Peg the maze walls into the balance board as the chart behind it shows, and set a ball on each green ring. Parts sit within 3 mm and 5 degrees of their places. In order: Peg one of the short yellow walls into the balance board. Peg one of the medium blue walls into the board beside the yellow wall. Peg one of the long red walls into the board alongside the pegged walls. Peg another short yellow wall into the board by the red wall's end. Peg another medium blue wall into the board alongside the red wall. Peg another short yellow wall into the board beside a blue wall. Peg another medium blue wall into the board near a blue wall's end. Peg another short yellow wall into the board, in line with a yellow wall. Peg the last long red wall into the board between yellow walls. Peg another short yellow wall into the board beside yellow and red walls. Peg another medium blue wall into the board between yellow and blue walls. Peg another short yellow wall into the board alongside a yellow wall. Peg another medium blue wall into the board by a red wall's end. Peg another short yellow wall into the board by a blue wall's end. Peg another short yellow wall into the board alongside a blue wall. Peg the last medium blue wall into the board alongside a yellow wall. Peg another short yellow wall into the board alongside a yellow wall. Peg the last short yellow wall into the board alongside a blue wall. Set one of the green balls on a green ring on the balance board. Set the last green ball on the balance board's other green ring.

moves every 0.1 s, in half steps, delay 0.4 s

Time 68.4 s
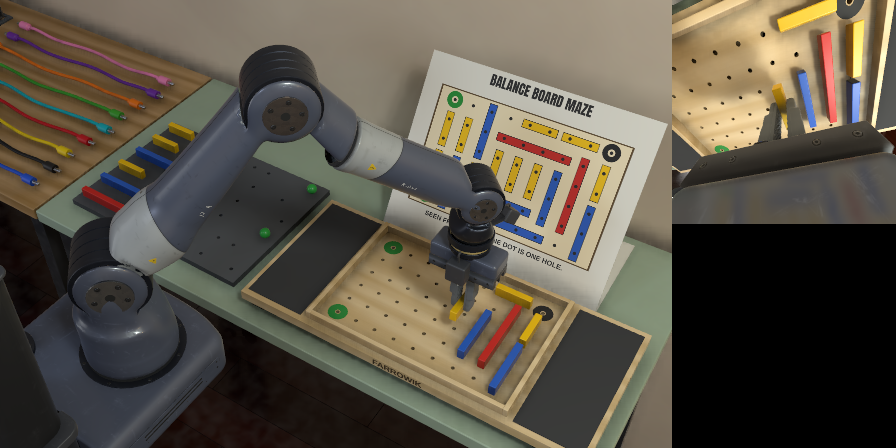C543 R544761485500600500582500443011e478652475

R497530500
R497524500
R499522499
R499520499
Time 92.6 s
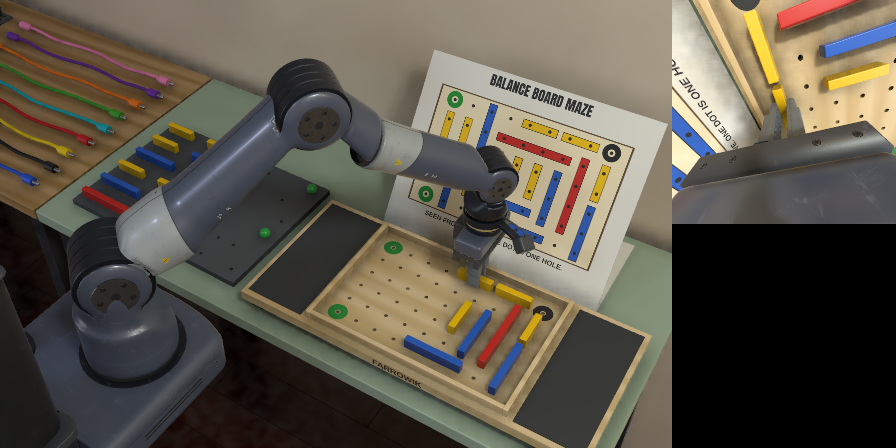C543 R553770506500600500443500417011e486664486

hold
R497498500
R497488500
R497470500
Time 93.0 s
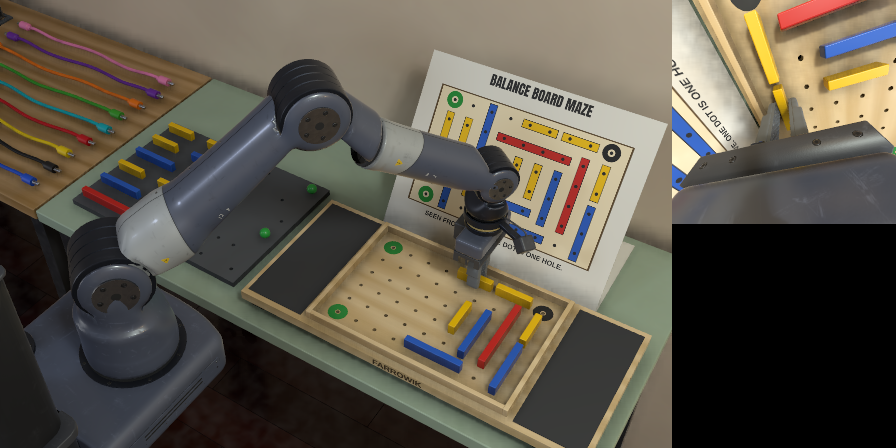C543 R554770506500600500443500418020e486664486

R490458501
R466466509
R442480519500500500507
R424488526
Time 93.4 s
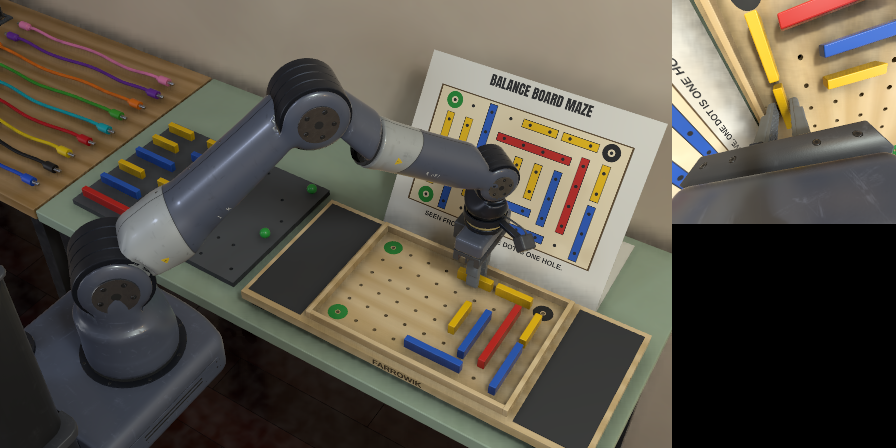C543 R553769506500600500443500418019e486664486

R411494530
R401498532
R397498533
R397498533
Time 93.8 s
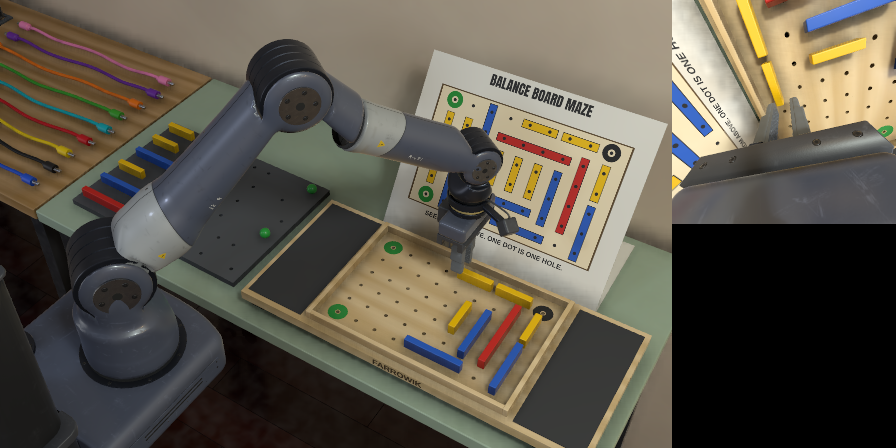C543 R545762509500600500443500418024e480657486

R398498534
R397500533
R397500533
R397498533
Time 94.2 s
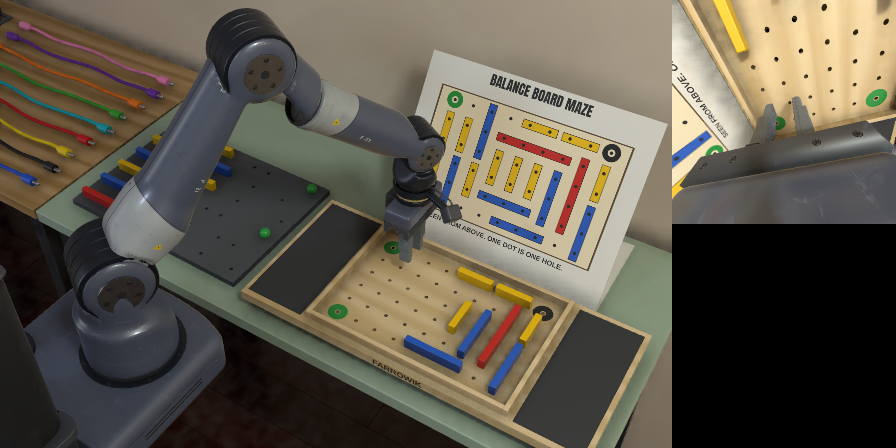C543 R526762515500600500443500418026e468647489

R398498534
R400498533500502500500
R400498533
R400500533
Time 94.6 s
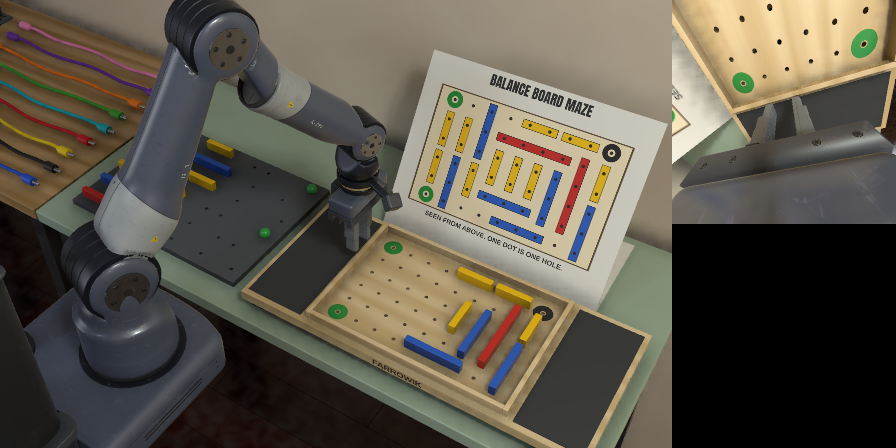C543 R501762524500600500443500418026e457640492

R401500534
R401498534
R401498534
R398500534
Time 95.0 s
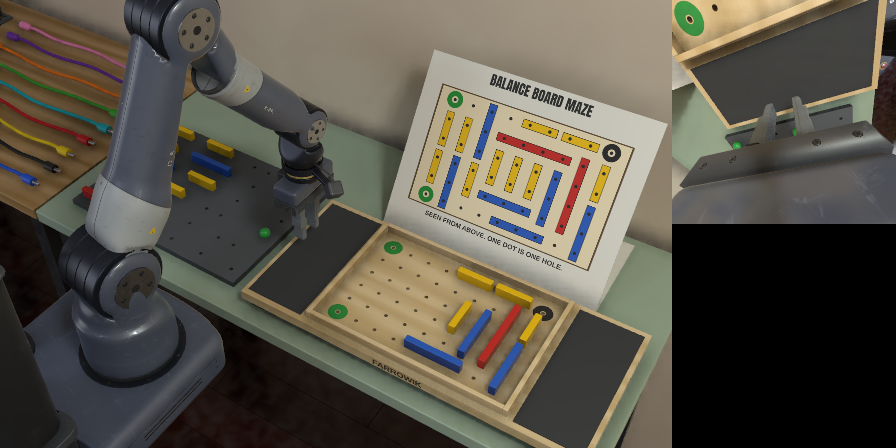C543 R478762532501600500443500418026e445636495

R398500534
R400500533
R401498534
R403498536500502500500
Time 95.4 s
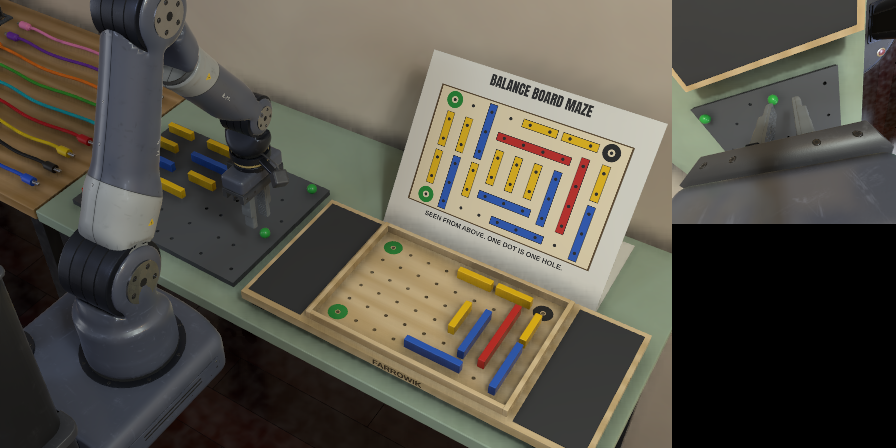C543 R459762538501600500443500418026e434634498

R400500536
R400500536
R400500536
R401500537
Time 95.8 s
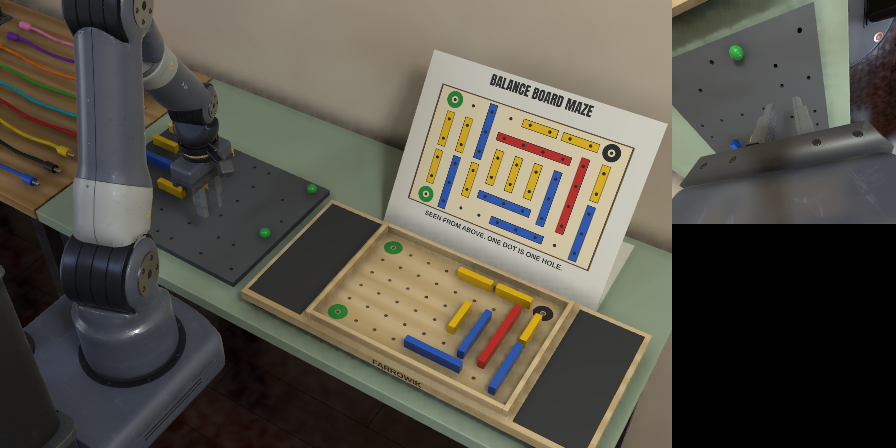C543 R434762547501600500442500418026e424633501

R400500536
R401504534
R405512533
R425522527
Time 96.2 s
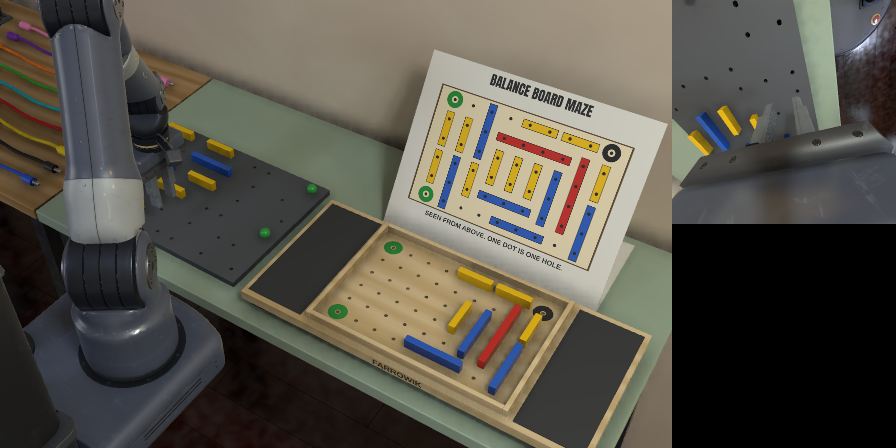C543 R411762555501600500442500419026e414635505

R446526520
R469526511
R486522506
R496512501
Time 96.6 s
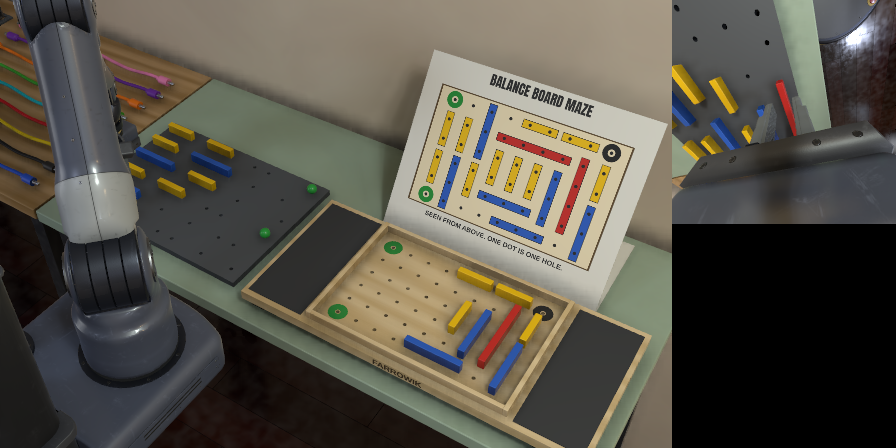C543 R390764562501600500442500419026e404638511

hold
hold
hold
hold
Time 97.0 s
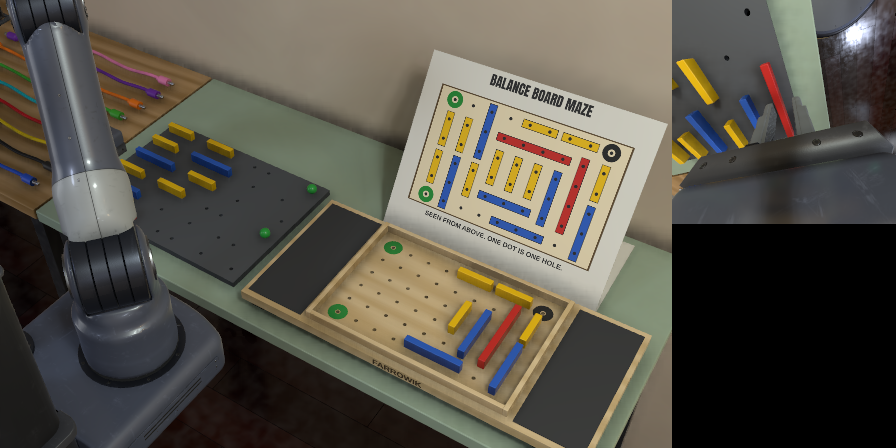C543 R384769564500600500442500419026e399643516

R503498497
R506498497
hold
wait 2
R497504509
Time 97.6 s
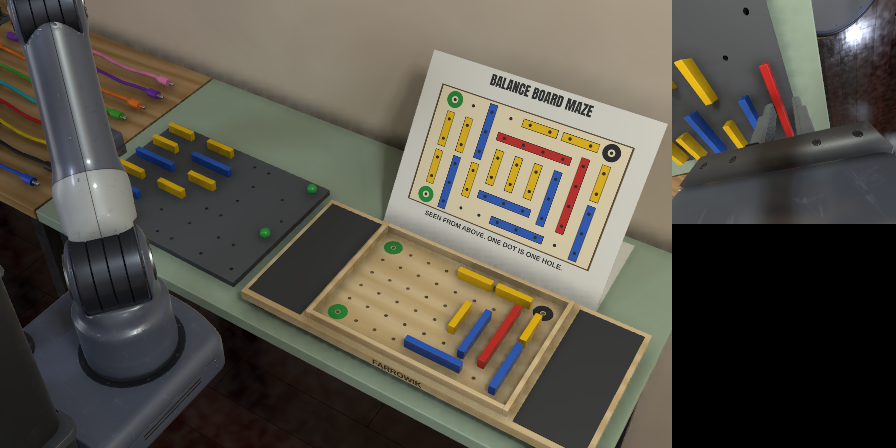C543 R384770564500600500442500419026e399643517

R496510516
R497514514
R499514510
R500520506
R500526500
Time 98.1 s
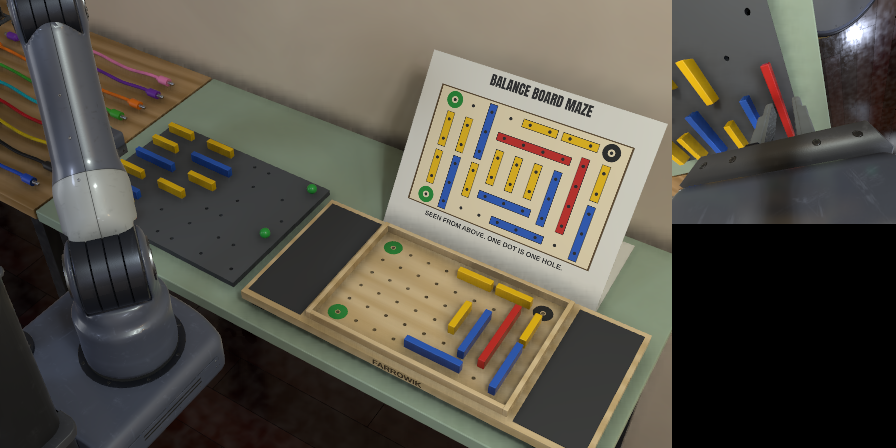C543 R384770565500600500442500419026e399644517

R501520499
hold
hold
R500498497500500500474
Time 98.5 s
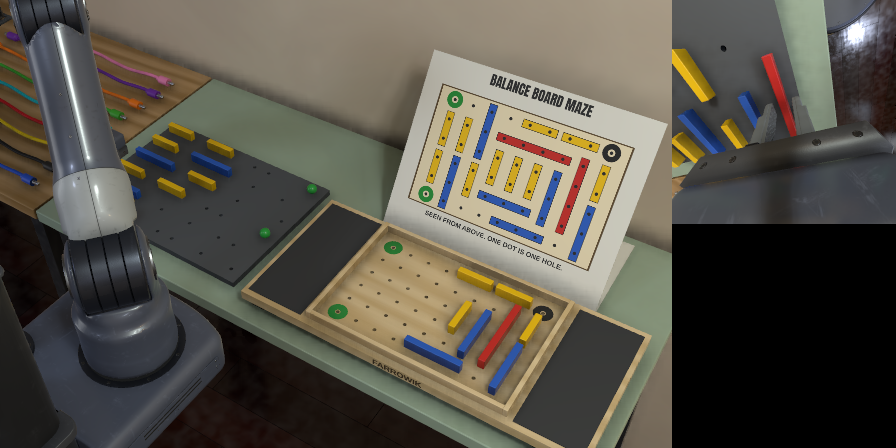C543 R383773568500600500442500419026e398647521

hold
hold
hold
hold
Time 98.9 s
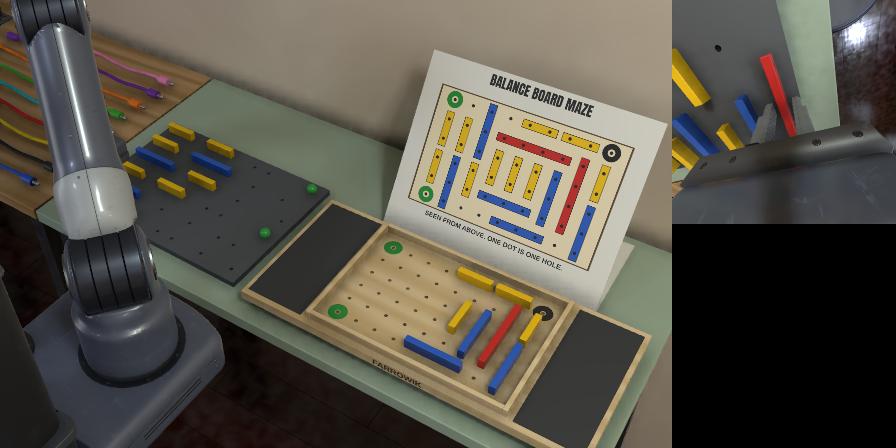C543 R383776568500600500442500419026e397648523

hold
R501496499
R501482499
R503464497
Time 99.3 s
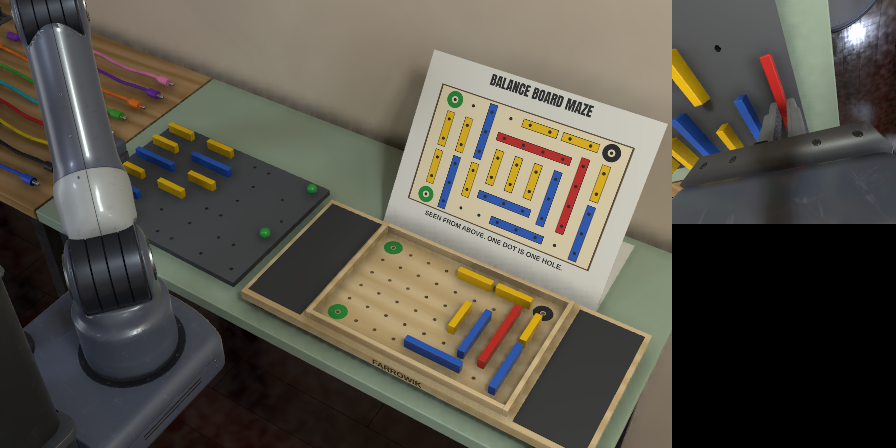C543 R383776568500600500442500419011e397648523

R510450496
R521442490
R545442480
R569452470
R587470463
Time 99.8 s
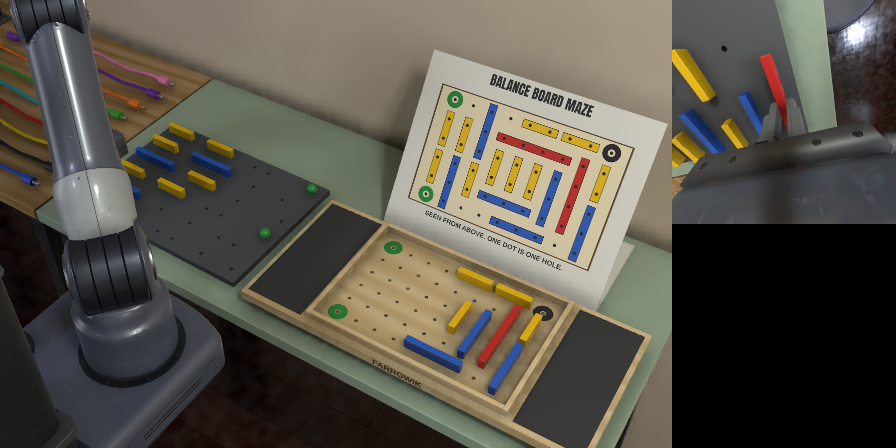C543 R383771568500600500442500419011e398646520

R597486458
R599494457500498500500
R602498454
R603500456
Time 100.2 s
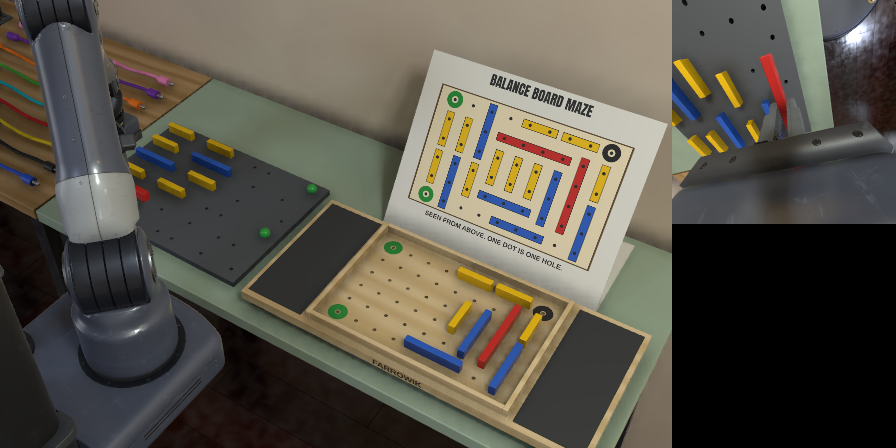C543 R395760563500600500442500419011e405638510

R603500456
R602498457
R599498457
R600500456
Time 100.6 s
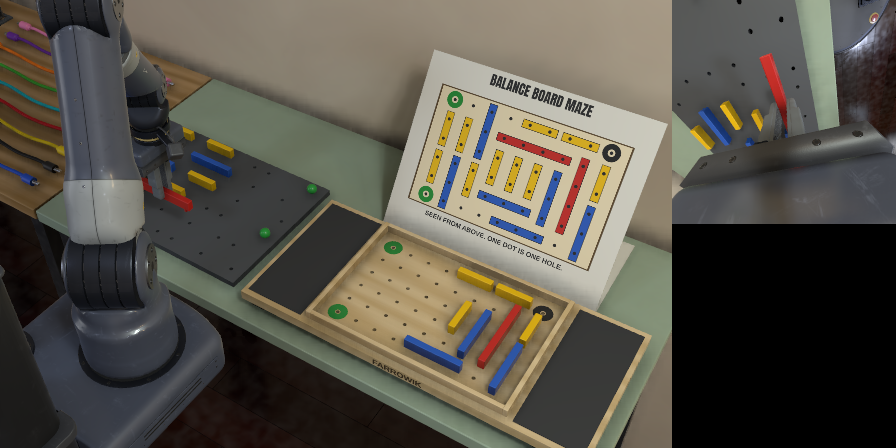C543 R414759555499600500443500418011e415634503

R603500456
R602498457
R602498457
R602500457
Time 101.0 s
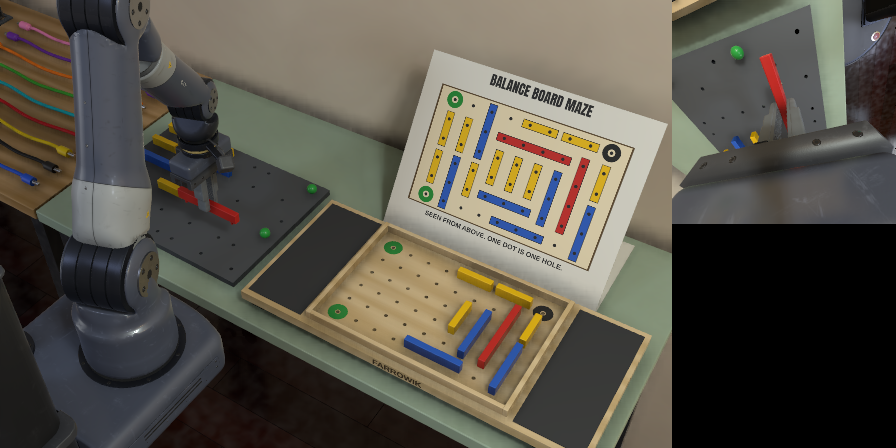C543 R439759544500600500443500418011e424632498

R600500458
R600500458500498500500
R603500458
R603500458
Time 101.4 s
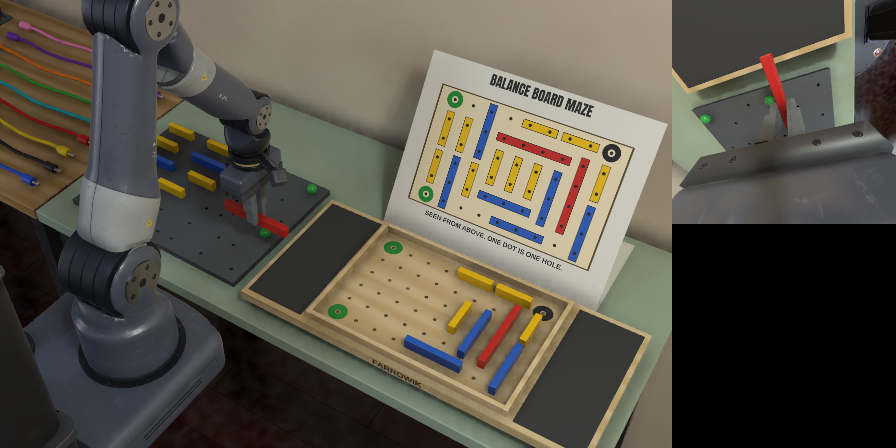C543 R461759535500600500443500418011e433632494

R603500458
R603500458
R602500457
R602500457
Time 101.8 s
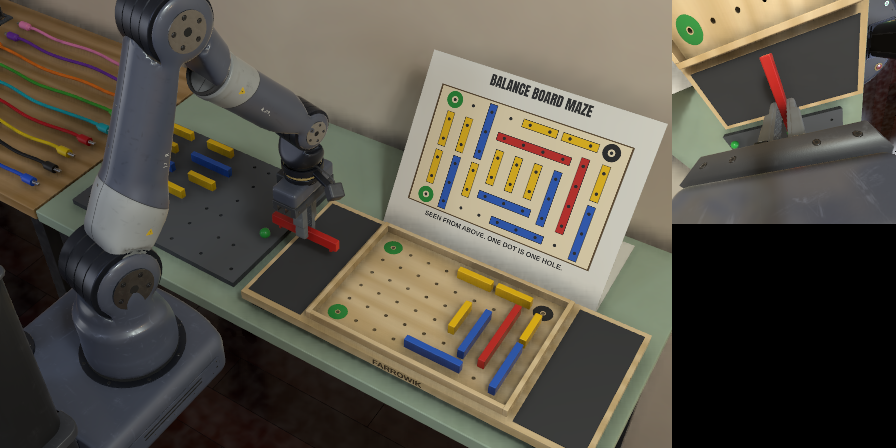C543 R483759525499600500443500418011e443634491

R600500458
R600500458
R602500457
R600500458
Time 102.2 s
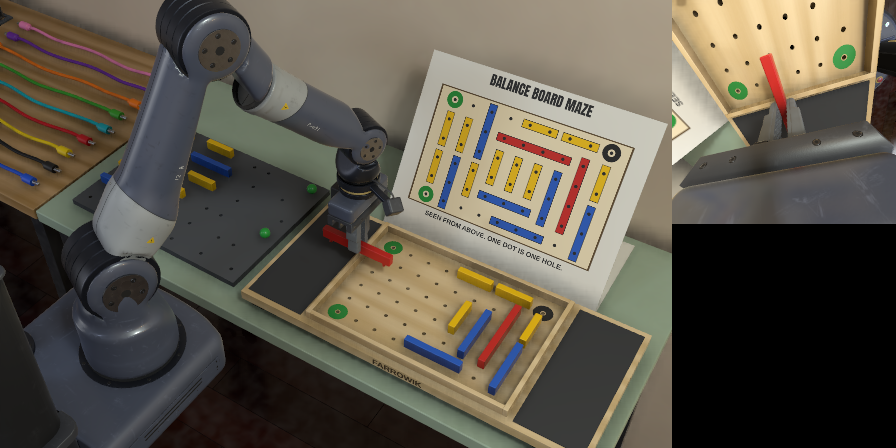C543 R506759516500600500443500418011e455638488

R597500458
R585502463
R566504473
R547508481
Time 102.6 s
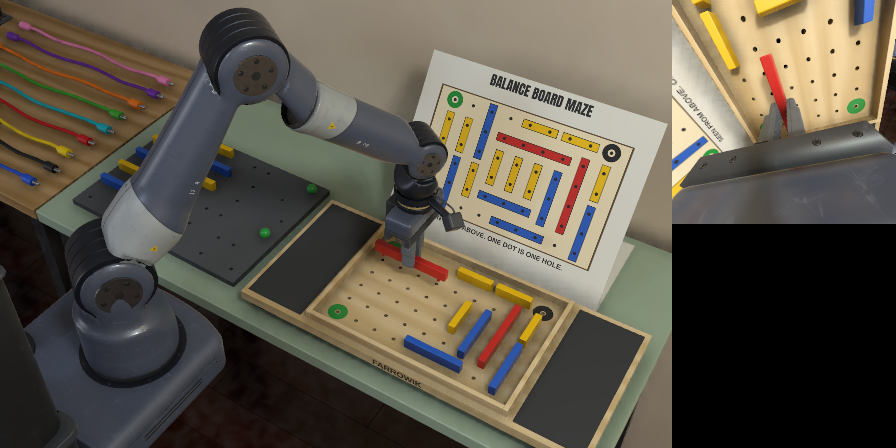C543 R526759508500600500443500418011e467645485

R530510487
R513508493
hold
R497498500
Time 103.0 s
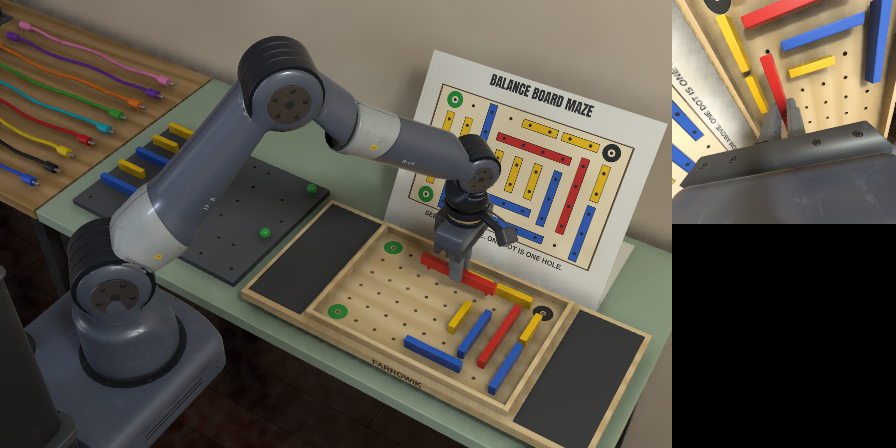C543 R546760499500600500443500418011e478653482

hold
hold
hold
R497498500
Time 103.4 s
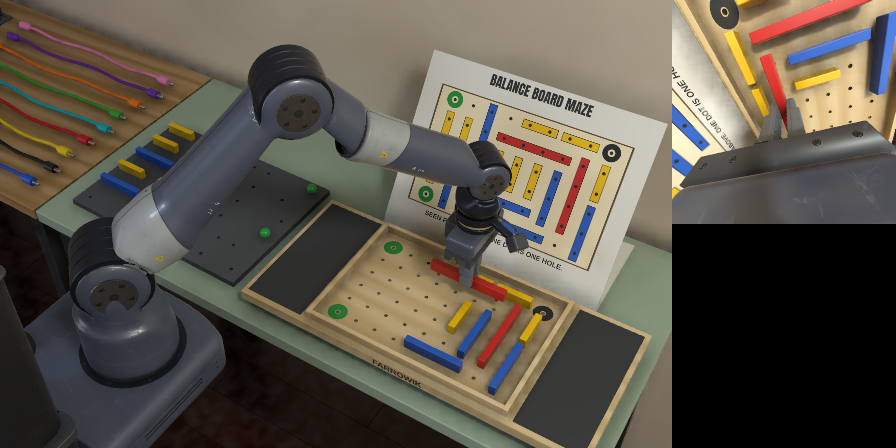C543 R549761498500600500443500418011e481656481

R496498501
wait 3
R499514499
R499528499
R499528499
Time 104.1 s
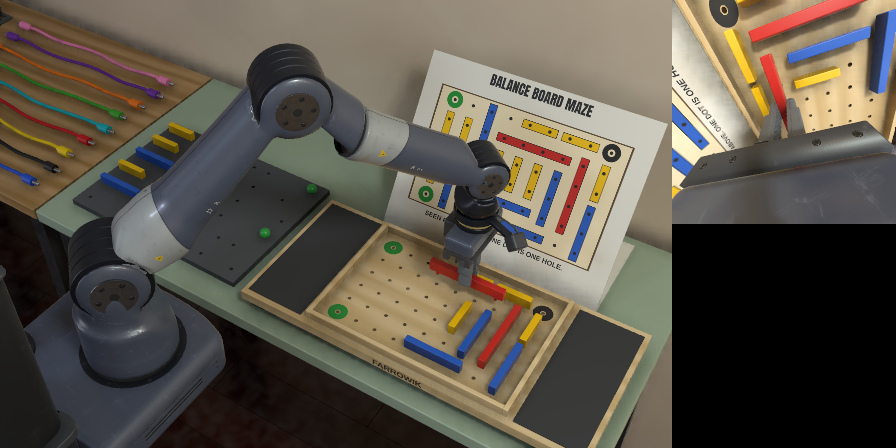C543 R548761498500600500443500418011e480655482

R499524499
R497522500
R499520501
R500510500
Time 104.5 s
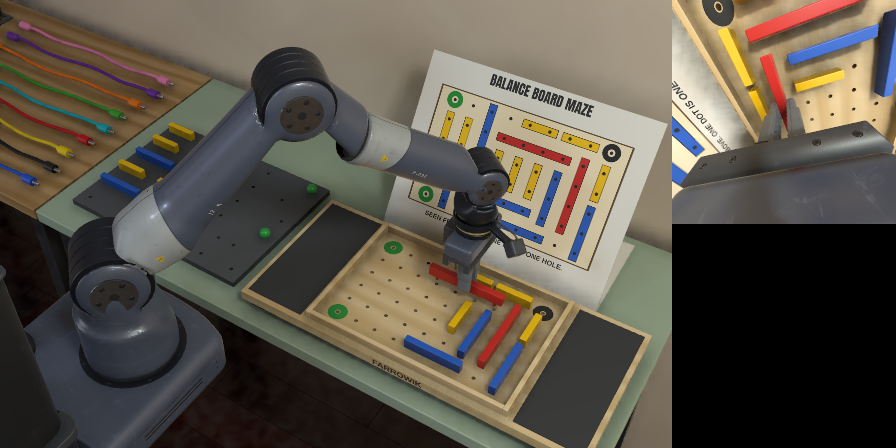C543 R548765498500600500443500418011e482657482

hold
R499502499
hold
R500498500
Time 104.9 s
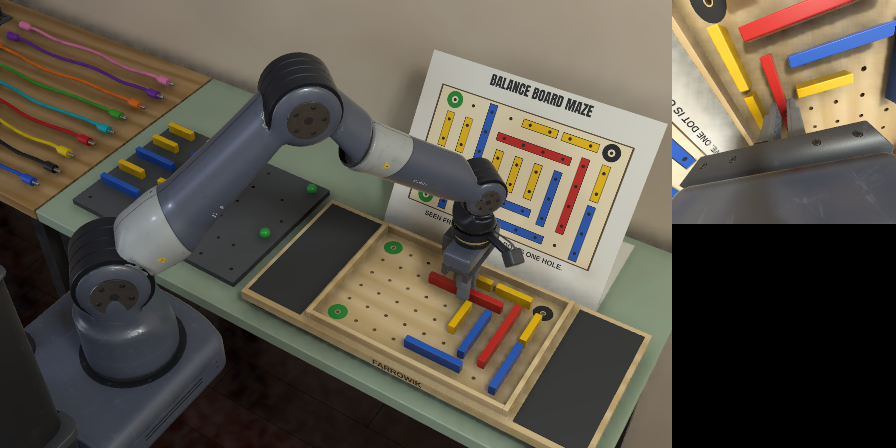C543 R548770498500600500443500418011e483659482

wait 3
R499500499500500500510
R499500499500500500508
hold
hold
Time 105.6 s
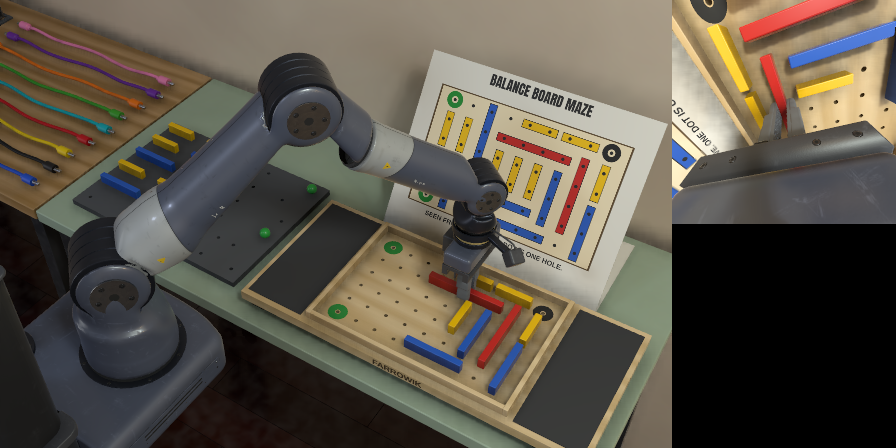C543 R548770498500600500444500417011e484659482

R497496500
R497480500
R497460500
R483460511
R461472526501500501507
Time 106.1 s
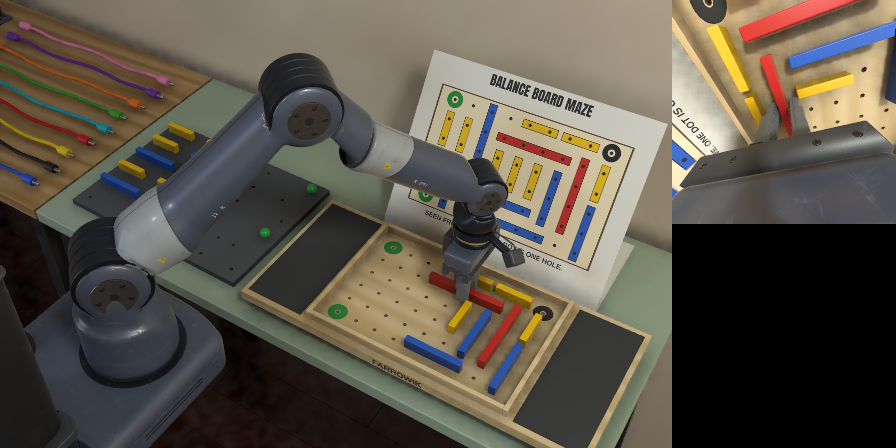C543 R548770498500600499444500417019e484660482

R439484541
R424492551
R414498558
R411498558
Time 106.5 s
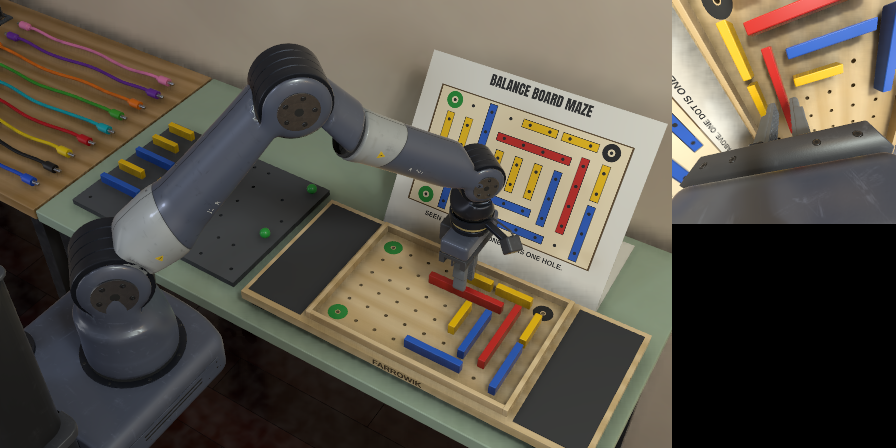C543 R547764499500600500444500417019e481656482

R408498561500502500500
R407498563
R407500563
R410500563
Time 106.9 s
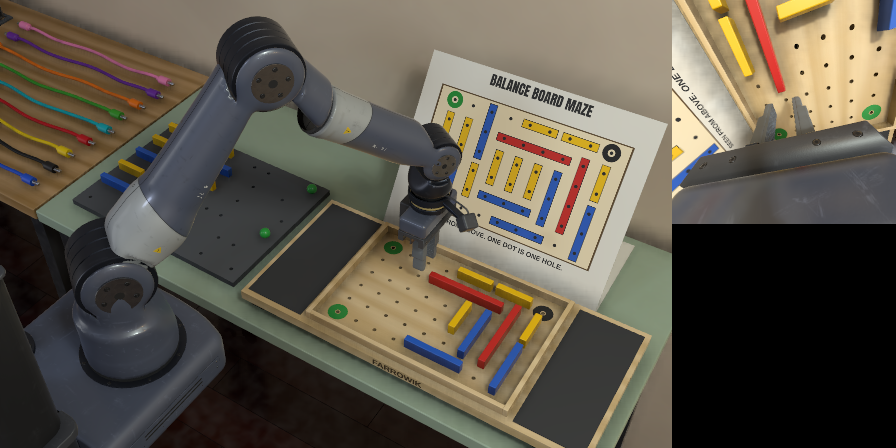C543 R529762512500600500444500417026e472649487

R411498561500500500500
R408498561
R411498561
R411500561
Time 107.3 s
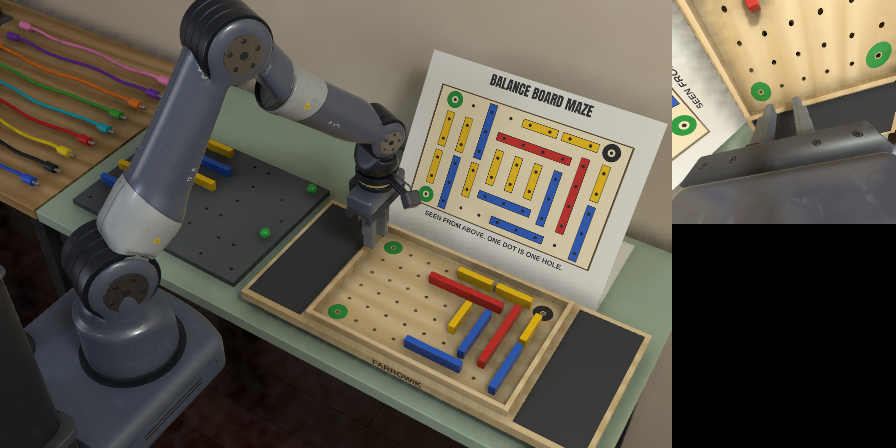C543 R509762526500600500443500418026e461643493

R408500561
R411498561
R411498561500502500500
R411500561
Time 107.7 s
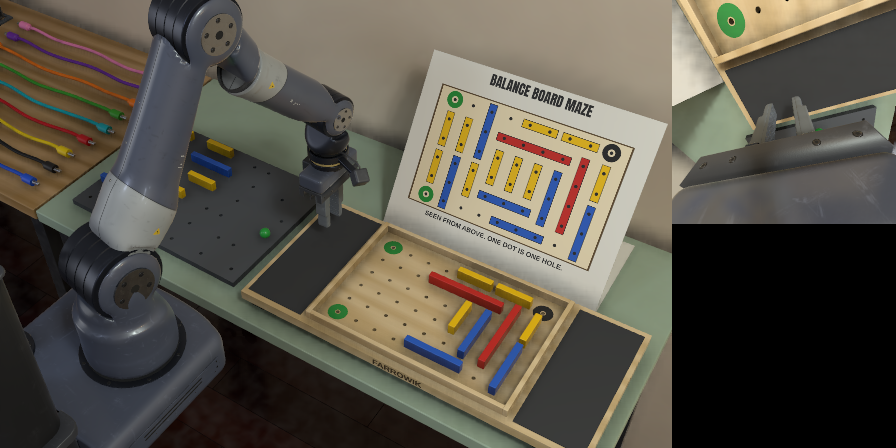C543 R491762538500600500443500418026e451640500

R411500561
R411500561
R411498561
R411498561
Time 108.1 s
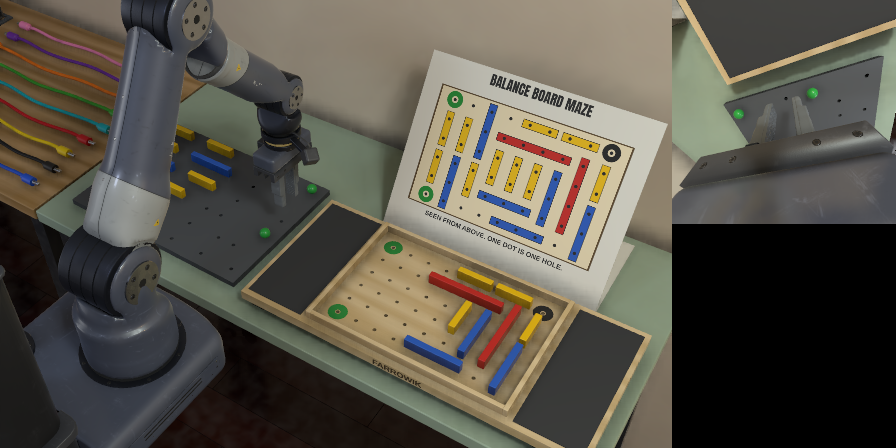C543 R469762554501600499442500418026e441640506

R411502561
R413506560
R423514553503502500500
R439522541
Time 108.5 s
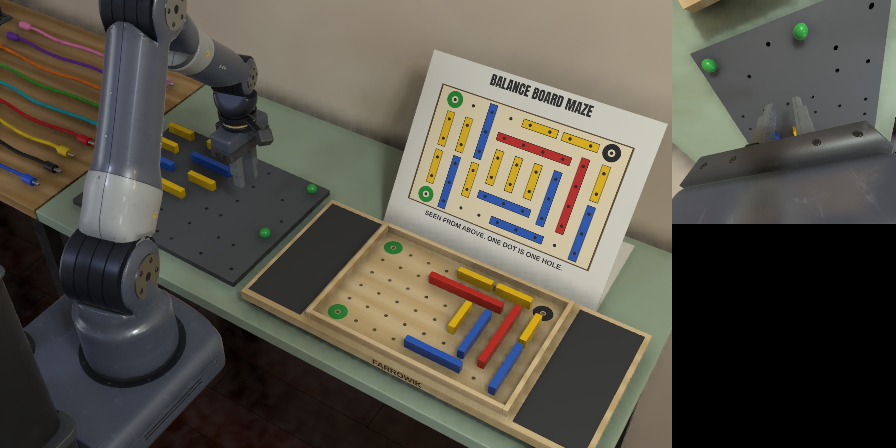C543 R449762568501600499442500418026e432641513

R462526524
R480526511
R492516506
hold
